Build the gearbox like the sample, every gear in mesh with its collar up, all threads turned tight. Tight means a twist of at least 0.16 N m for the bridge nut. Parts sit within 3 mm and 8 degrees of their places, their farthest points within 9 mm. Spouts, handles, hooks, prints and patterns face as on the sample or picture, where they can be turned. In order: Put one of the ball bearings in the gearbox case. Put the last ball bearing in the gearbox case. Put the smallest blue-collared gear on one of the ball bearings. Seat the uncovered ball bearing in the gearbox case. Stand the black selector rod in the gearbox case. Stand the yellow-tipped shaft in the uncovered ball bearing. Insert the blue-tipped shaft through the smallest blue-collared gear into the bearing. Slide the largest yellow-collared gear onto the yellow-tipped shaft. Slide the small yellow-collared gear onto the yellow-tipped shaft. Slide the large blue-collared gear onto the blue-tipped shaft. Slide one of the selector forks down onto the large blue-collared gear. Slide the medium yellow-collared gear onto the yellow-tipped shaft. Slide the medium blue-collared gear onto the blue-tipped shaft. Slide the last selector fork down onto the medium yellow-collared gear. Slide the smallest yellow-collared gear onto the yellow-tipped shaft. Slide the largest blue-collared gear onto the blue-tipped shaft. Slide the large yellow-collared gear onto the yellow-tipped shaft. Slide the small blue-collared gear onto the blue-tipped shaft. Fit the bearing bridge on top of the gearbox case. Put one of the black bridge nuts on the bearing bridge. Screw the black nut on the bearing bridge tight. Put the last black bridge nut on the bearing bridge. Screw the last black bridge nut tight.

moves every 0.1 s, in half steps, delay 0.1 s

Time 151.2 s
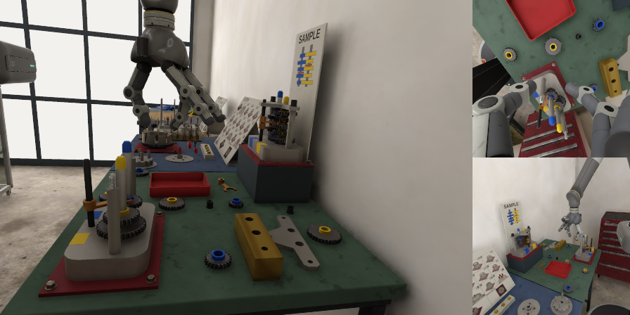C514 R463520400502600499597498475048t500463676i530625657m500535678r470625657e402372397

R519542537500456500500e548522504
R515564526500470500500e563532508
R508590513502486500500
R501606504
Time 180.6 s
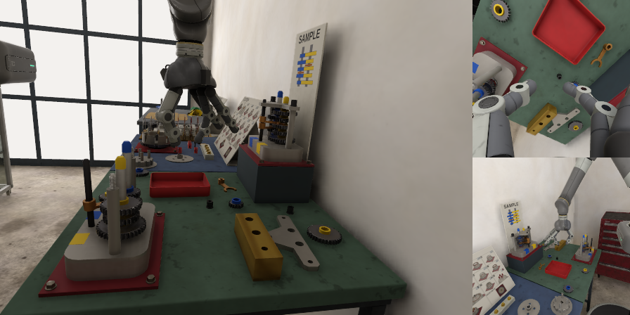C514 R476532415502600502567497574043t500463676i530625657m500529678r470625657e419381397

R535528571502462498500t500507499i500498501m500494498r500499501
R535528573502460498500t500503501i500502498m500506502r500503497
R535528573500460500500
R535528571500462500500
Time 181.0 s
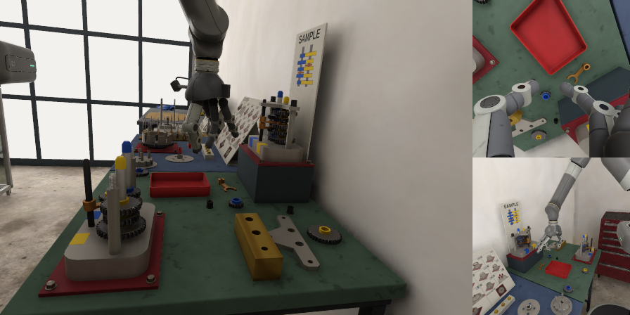C514 R484538431501600503541497591035t500467675i530624657m500526677r470622660e429389403

R535528571502462498500
R533530569502464498500
R530534564500466498500
R526542552500472498500
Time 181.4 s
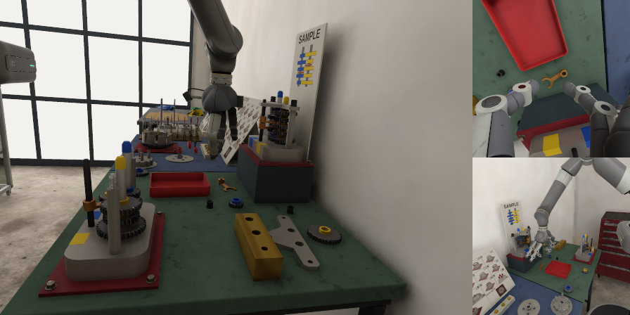C514 R492545447500600503514497599039t500467676i530625657m500530678r470622659e437399409

R519550537500480500500
R511552522502488500500
R505548511502494498500
R501534504
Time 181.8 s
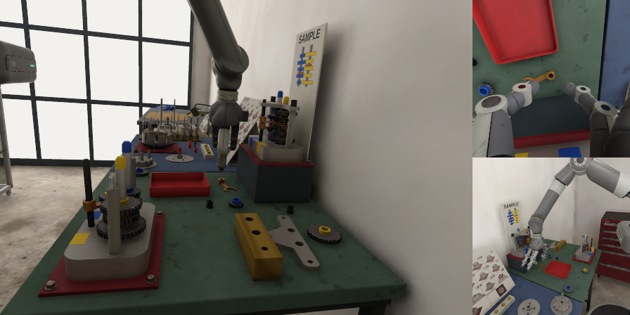C514 R495556454499600503500497600039t500467676i530625657m500530678r470622659e444410414

R500520500
R500508498
R498502498
hold
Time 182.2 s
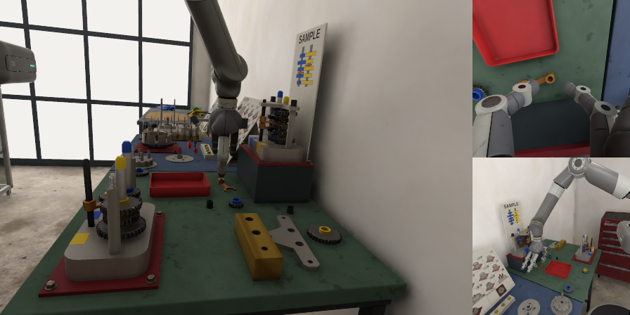C514 R496560454500600504499496600039t500467676i530625657m500530678r470622659e446413415

hold
R500512500500502500500t500501500
R500526500500504500500
R500534500
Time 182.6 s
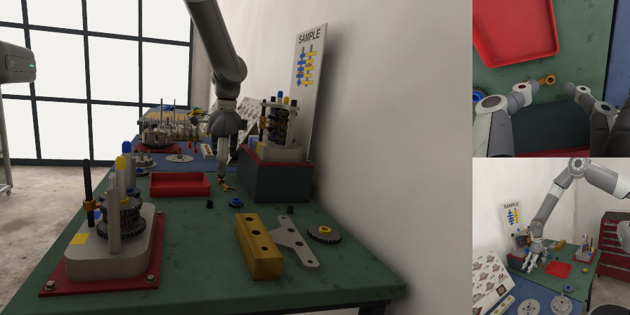C514 R495562454500600504500496600039t500467676i530625657m500530678r470622659e447414415

R500534500t500505500m500495500r500503497
R500524500t500513500m500487500
R500514500
R500506500t500513500m500487500r500503497
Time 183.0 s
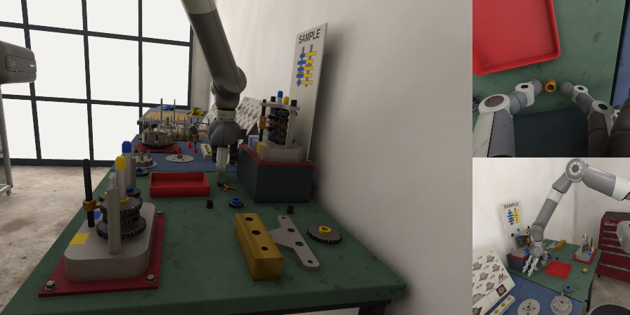C514 R495568454500600504501496600025t500474676i530625657m500523679r470622660e449419417

Rt500504499i500499501m500494498r500503498
Rt500510496i500494505m500483493r500500499
Rt500518491i500493506m500471485r500497503
Rt500516493i500493506m500475488r500492506
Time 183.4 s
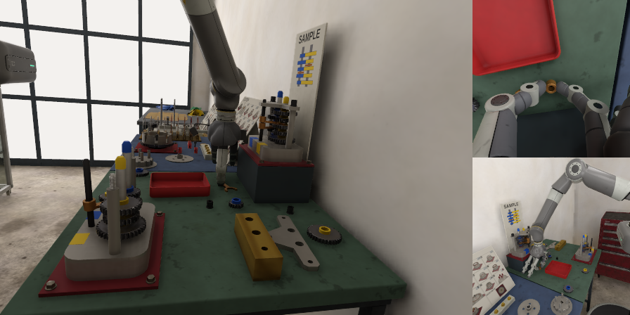C514 R495569454500600504501496600014t500480676i530622659m500517678r470622659e449419417

Rt500511496i500492506m500482493r500492506
Rt500510497i500492506m500483494r500492506
Ri500492506r500492505
R500498500t500510496i500492505r500492505
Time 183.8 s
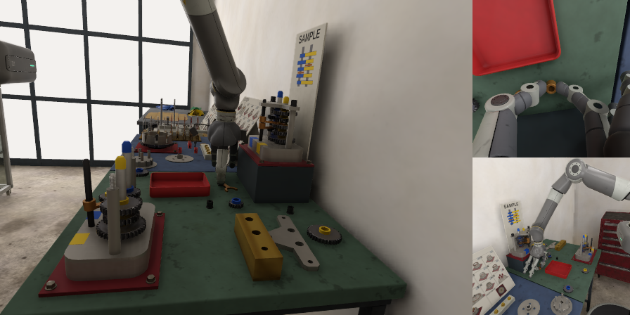C514 R495569454500600504501496600013t500480676i530613666m500517678r470613666e449420417

R500486500i500492505m500483493r500492505
R500466500i500492505r500492505
R500432500i500492505r500492505
R500404498r500492504
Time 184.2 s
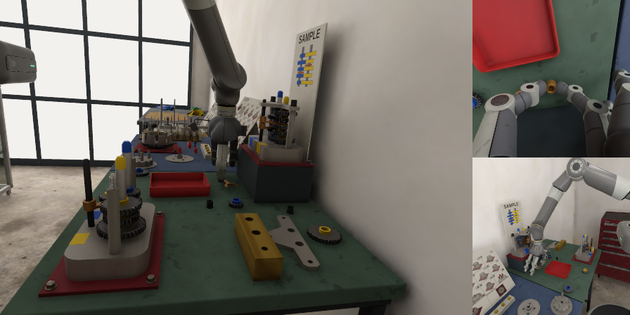C514 R495563454500600504501496600013t500480676i530604672m500517678r470603672e448417416

R497388496t500513495i500497502m500480491
R493388491t500516494i500499500m500476490r500496502
R484406472500494500500t500518492m500473487r500497501
R473430446500488502500t500520491m500470485
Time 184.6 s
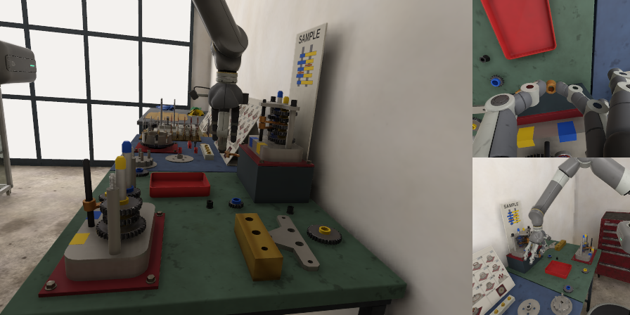C514 R494540453501600504500496600013t500480676i530599675m500516678r470597675e439401411

R458454420498486502500t500522490i500498501m500467483
R448470401498482502500t500523490i500497501m500466482
R441476394500480502500
R441476392500478500500t500523489i500497501
